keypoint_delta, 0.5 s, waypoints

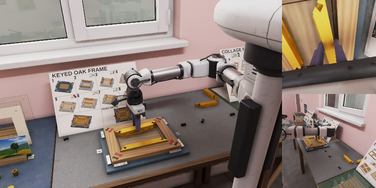R -45 559 825, 1 100 0, -37 1 93, 25. Base. Camera 613, -2 44 90, 100 5 0

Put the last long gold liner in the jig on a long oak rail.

R495504511489500523511500478 B500500500
